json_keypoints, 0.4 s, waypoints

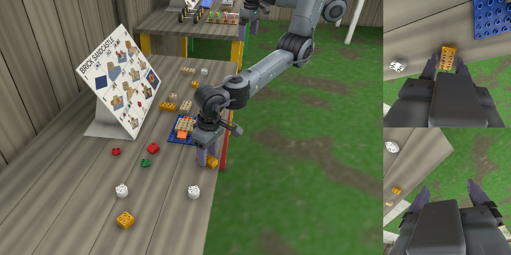R 390 37 169, 0 0 -100, 0 -100 0, 94. L 106 677 30, 0 0 -100, 6 -100 0, 48. Base. Camera -294 1199 660, 52 -59 -62, -75 -67 0
{"right": {"points": [390.2, 37.5, 289.0, 390.2, 94.4, 169.0, 390.2, -19.6, 169.0]}, "left": {"points": [106.3, 676.9, 149.9, 108.1, 643.1, 29.9, 104.3, 710.5, 29.8]}, "base": [0.0, 0.0, 0.000]}

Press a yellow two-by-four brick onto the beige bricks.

{"right": {"points": [390.3, 37.7, 289.2, 390.3, 94.7, 169.2, 390.3, -19.3, 169.2]}, "left": {"points": [106.2, 677.0, 140.7, 106.8, 663.4, 20.7, 105.1, 690.8, 20.7]}, "base": [0.0, 0.3, 0.000]}
